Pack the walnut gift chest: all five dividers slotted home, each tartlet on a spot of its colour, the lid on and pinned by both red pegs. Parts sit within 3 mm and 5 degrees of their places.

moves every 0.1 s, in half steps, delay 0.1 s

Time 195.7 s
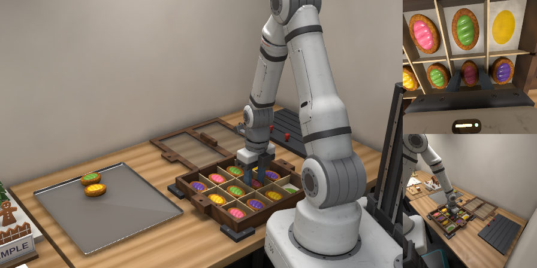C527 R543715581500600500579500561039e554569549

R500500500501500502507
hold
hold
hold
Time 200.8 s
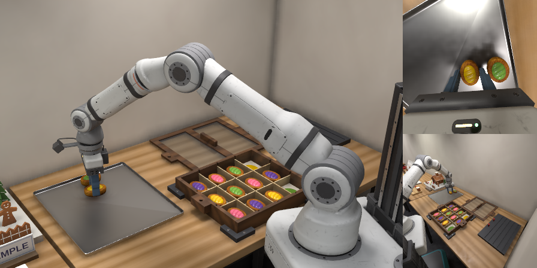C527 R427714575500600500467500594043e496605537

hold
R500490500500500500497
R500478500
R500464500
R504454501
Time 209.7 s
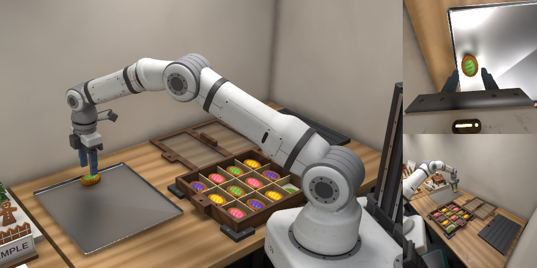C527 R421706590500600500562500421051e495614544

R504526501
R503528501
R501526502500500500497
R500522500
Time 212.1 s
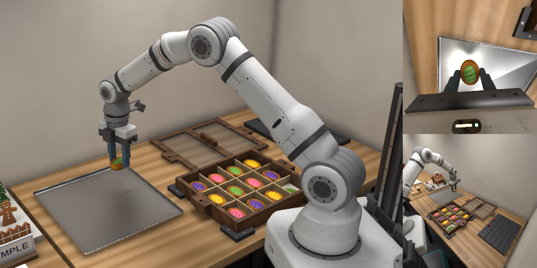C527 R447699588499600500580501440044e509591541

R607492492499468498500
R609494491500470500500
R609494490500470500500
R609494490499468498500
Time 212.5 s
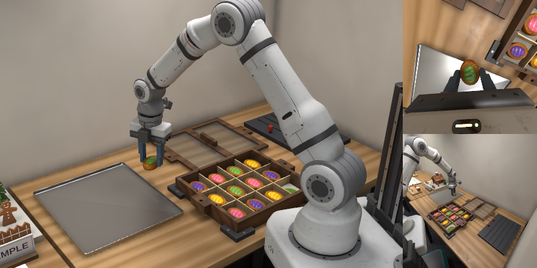C527 R471697585499600500592501461044e522578539

R607496492501468497500
R607498492501470497500
R607498490500470500500
R607500490500470500500
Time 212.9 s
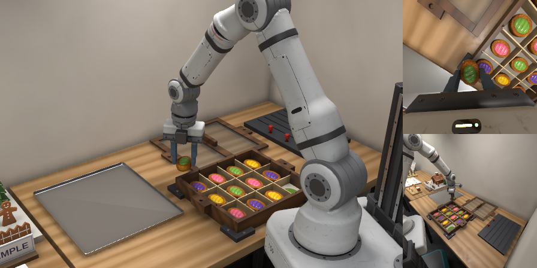C527 R495696583500600501599501484044e535569537

R609500491499470498500
R609500491499468498500
R607502490500468500500
R607502490500470500500
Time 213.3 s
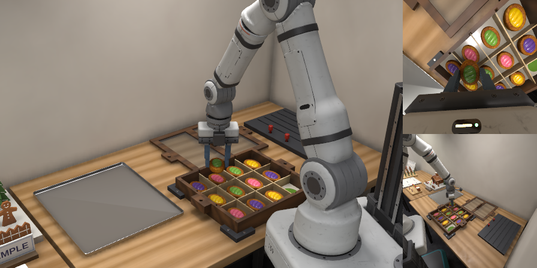C527 R518696581499600500600501507044e547563534

R607502492499470498500
R607504492501468497500
R607506492501468497500
R609508491499468498500
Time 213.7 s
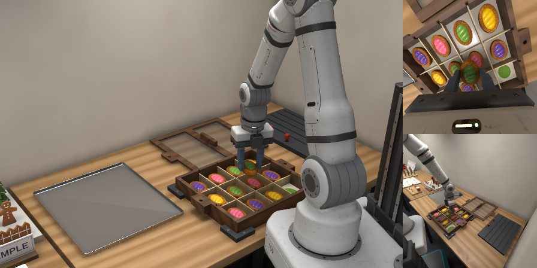C527 R542697578499600501595501531044e558560532

R606508493500468500500
R597510492502470499500
R582512493501472497500
R558510497499476498500
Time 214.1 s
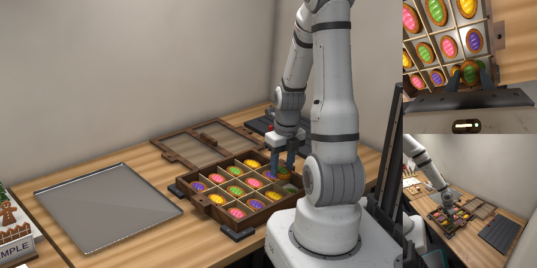C527 R564699576499600501586500552044e568559532

R534508501499482498500
R515504501499490498500
hold
hold
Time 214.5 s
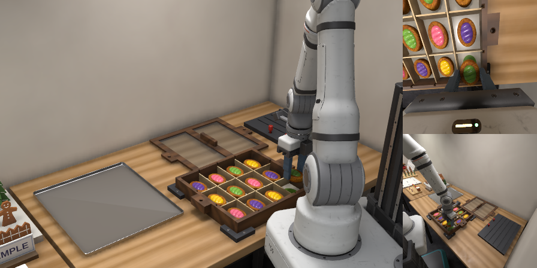C527 R570701576500600500579500561044e572559533

R500500500
R500502500500500500497
R500512500
R500524500
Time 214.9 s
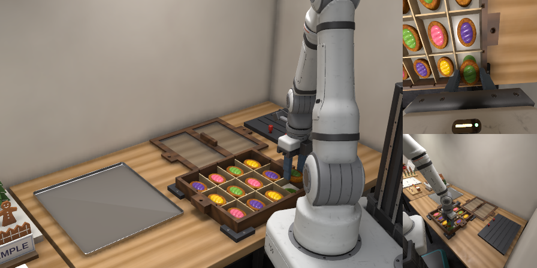C527 R570701576500600500579500561044e572559534

R500534500
R500538500
R500534500
R500528500502500499497
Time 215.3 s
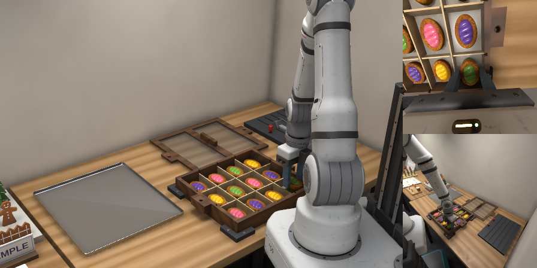C527 R570709576500600500579500561043e572563541

R500520500
R500514500500500500500
hold
hold
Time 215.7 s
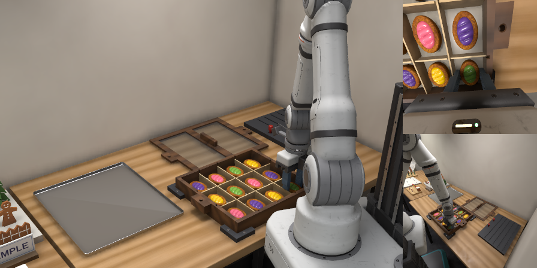C527 R570713576500600501579500561043e571565546

hold
R497500499
R497500499500500500503
hold
hold
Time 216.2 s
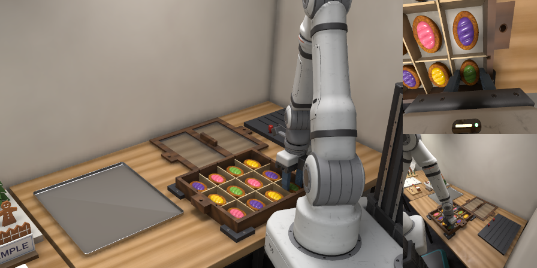C527 R570713575500600501579500561044e571566546

R500492500
R500484500
R499474498
R500470500
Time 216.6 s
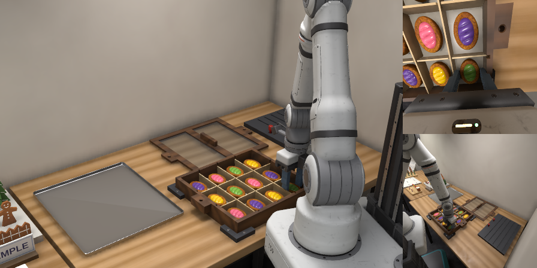C527 R570711575500600501579500561046e571565545

R500464500
R497460503
R482462521
R466468542500500500497
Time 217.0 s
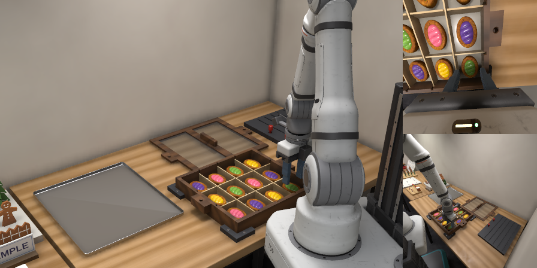C527 R570704576500600501579500561046e572560536

R450478562
R441486574
R438494577498500501497
R436496577
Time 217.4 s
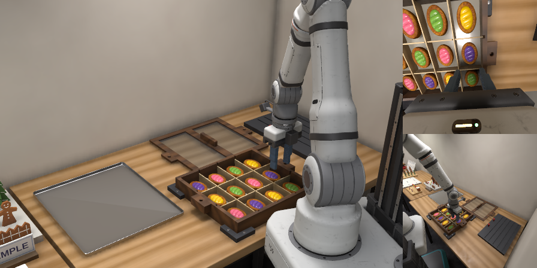C527 R560698588500600501579499561043e567561538

R436498577501500502497
R436500577
R438502577500500500497
R438504577
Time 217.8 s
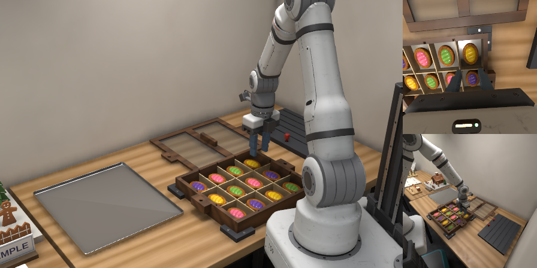C527 R546698605500600500579500561037e561567548

R438506577503500501497
R438506577503500501500
R438506577500500500497
R438508579
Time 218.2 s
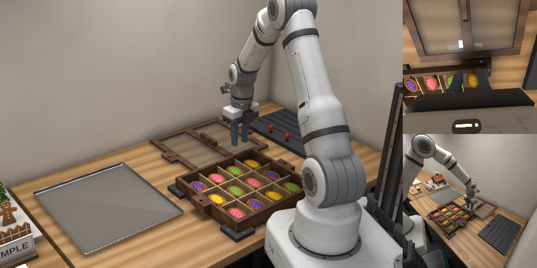C527 R533699622500600500579500561031e553576558

R438512577501500502497
R437512575
R442514571
R450516562
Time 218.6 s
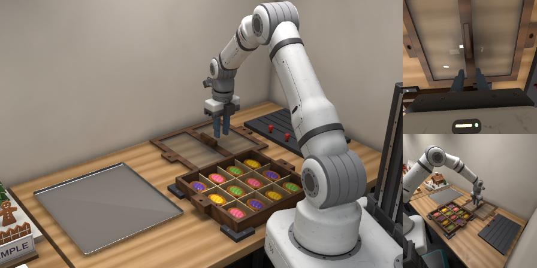C527 R520702639500600500579500561025e546589568

R466516543
R481512526
R491504510500500500497
hold
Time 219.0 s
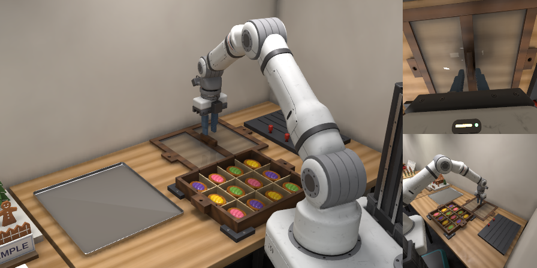C527 R512705649500600500579500561025e541599575

R500500500
hold
hold
hold
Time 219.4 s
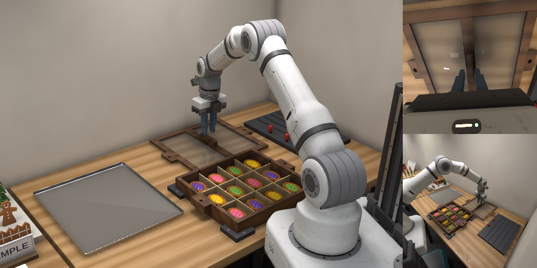C527 R511705650500600500579500561022e541600575

R501514502502500499500
R501530504
R501536504
R501530502
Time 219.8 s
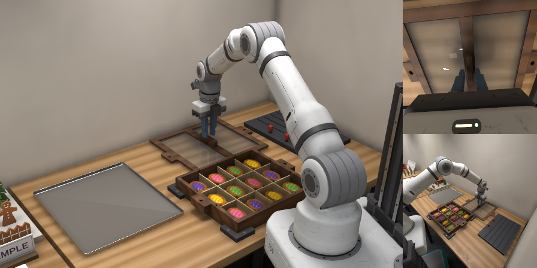C527 R511709650500600500579500561022e541602576

R502524499
R500518500
hold
R500502500
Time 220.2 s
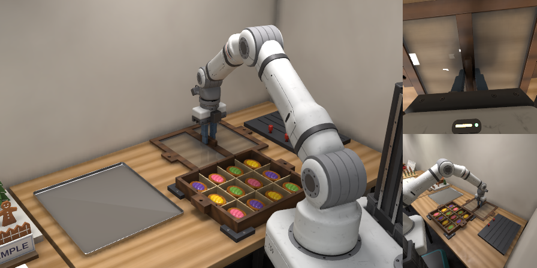C527 R512714650500600500579500561022e540605577

R500500500501500502478
hold
R500500500500500500500
hold
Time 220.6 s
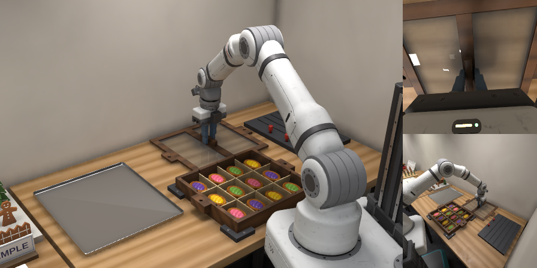C527 R512714650499600501579500561016e540605577

hold
hold
R500498500
R500490500
R500478500
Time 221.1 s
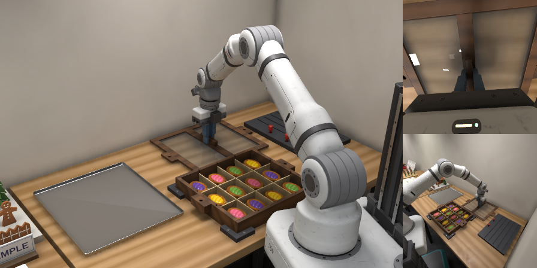C527 R512714650500600501579500561014e540605577

R500464500
R502452499
R500440500
R502436493
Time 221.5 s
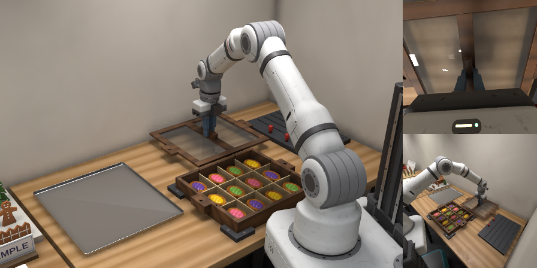C527 R512706650500600500579500561014e541601576

R510442469
R521454438
R530466415
R534478403
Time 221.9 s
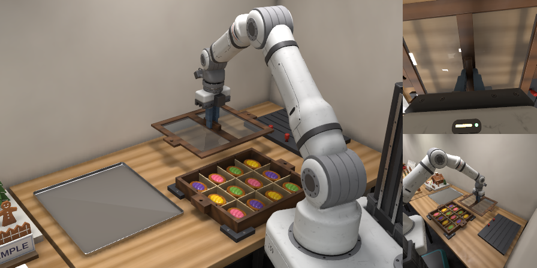C527 R515695641499600501579500561014e544590568

R535488399
R535492399
R535494399
R535496399
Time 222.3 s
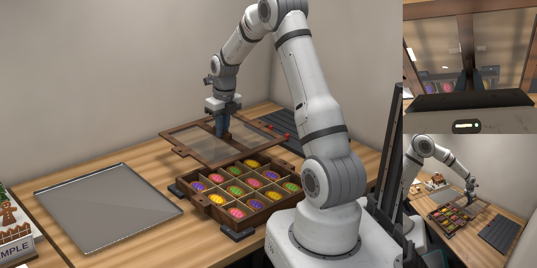C527 R522693619499600501579500561014e549575555

R535500399
R535502399
R535506399
R533508401
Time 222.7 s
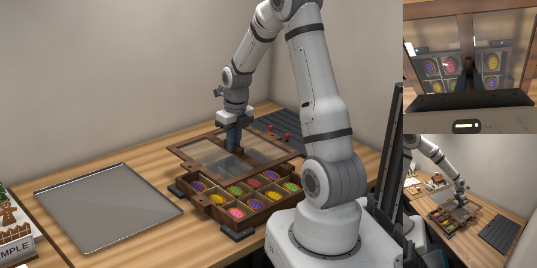C527 R529693597499600501579500561014e553565542

R530512411
R526514423
R519512447
R512508468
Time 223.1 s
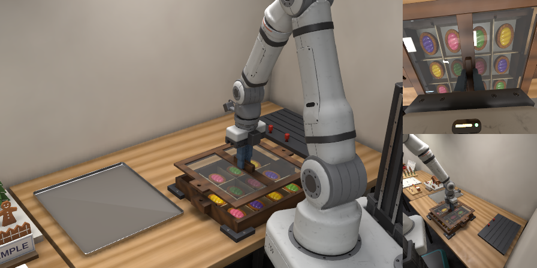C527 R535697579499600501579500561014e557560532

R504504488
hold
R500498500
hold
R500500500
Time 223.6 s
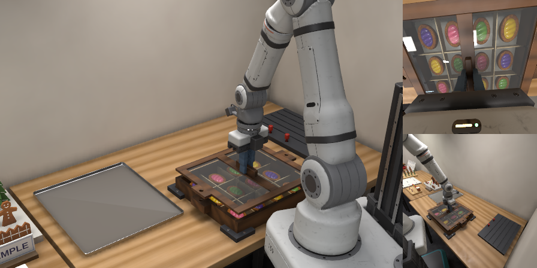C527 R536698576499600500579500561014e557560531

R499508503
R499516504
R499518503
R500514500
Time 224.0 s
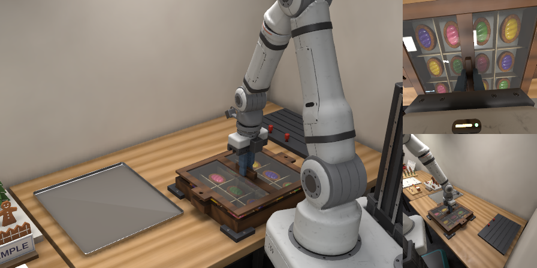C527 R536700577499600501579500561014e556561533

R500512500
R500512500
R500512500
R500510500
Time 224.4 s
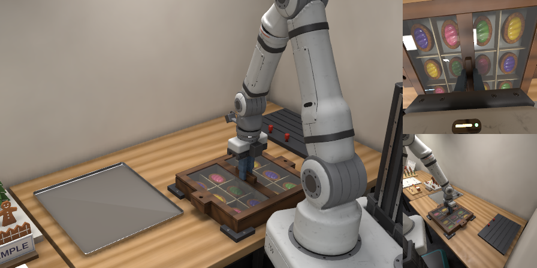C527 R536703576499600501579500561014e555562536

R500510500
hold
hold
R498510501501500502514
hold
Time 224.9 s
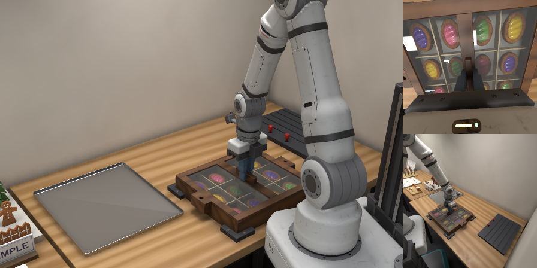C527 R536704576500600500579500561014e554563537

hold
hold
hold
hold
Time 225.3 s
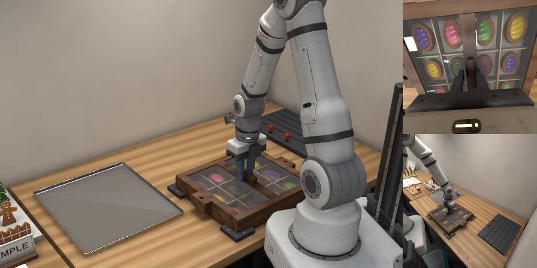C527 R535704576499600501579500561025e554563537

R506500504
R506486504
R503468501
R499452498
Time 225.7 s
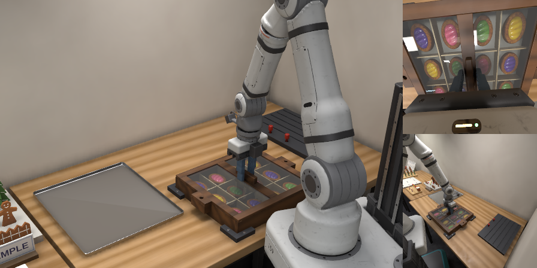C527 R536703577499600500579500561028e555562536

R507454514
R523462541
R536474566
R544486582
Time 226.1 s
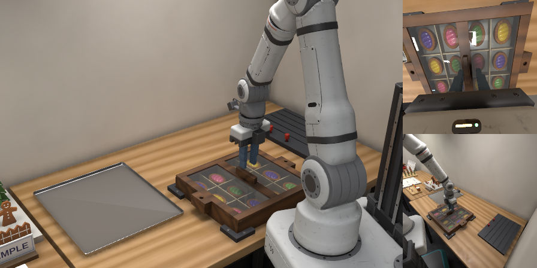C527 R538694580499600501579500561028e559559530

R548498589
R551504590
R550506588
R548506589
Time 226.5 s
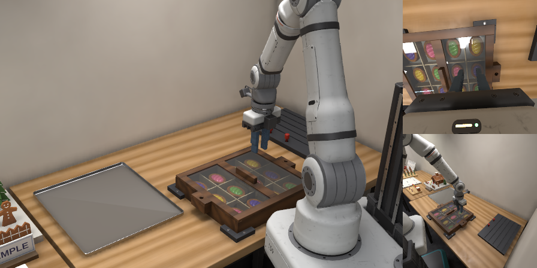C527 R549692599499600500579501561028e563563540

R548508589
R550510588
R550512588
R548514589
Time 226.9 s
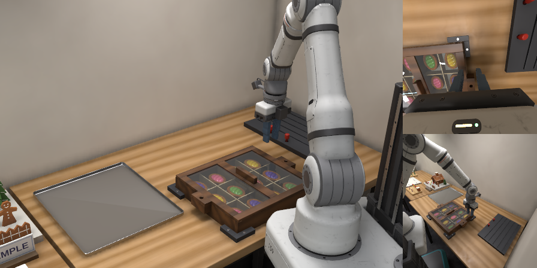C527 R560694618499600500579501561028e567570552

R548516589
R548518589
R546520583
R543520576
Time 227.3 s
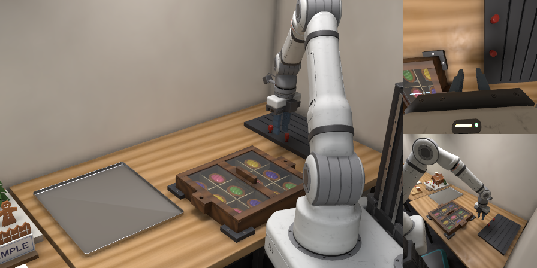C527 R571697638499600500579501561028e572580565

R533518558
R521516537
R509510520
hold
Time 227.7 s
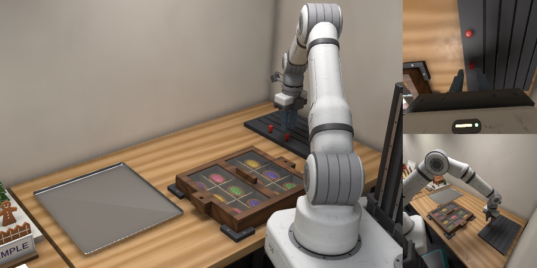C527 R578702651499600500579500561028e576590574

hold
hold
hold
R497514499
R497528499
